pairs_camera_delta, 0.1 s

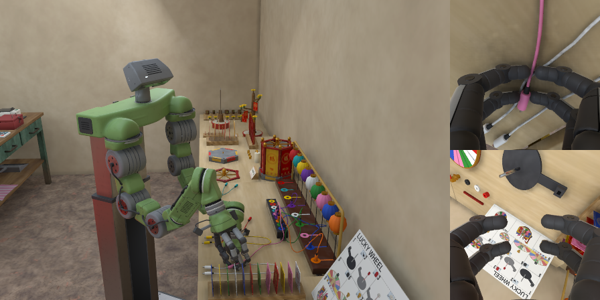R 34 326 1215, 39 92 -3, -34 18 92, 37, tips 19 -27 130, 18 26 131, -18 27 130, -18 -26 130. L 42 478 1661, 3 93 36, 73 23 -64, 4, tips 18 18 129, 18 -2 131, -18 -13 130, -18 14 130. Base. Camera 1019, 0 -94 -34

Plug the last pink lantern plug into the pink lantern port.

R: position x=+0 y=+0 z=+0 grip=+1 thumb thumb_x=+0 thumb_y=+0 thumb_z=+0 index index_x=+0 index_y=+0 index_z=+0 middle middle_x=+0 middle_y=+1 middle_z=+0 ring ring_x=+0 ring_y=+0 ring_z=+0 | L: position x=+0 y=+1 z=+1 rotation rx=+0.1 ry=+0.0 rz=+0.2 grip=-4 thumb thumb_x=+0 thumb_y=-23 thumb_z=-13 index index_x=+0 index_y=+26 index_z=-26 middle middle_x=+0 middle_y=+30 middle_z=-24 ring ring_x=+0 ring_y=-30 ring_z=-24 | base forward=+0 left=+0 turn_left=+0.0
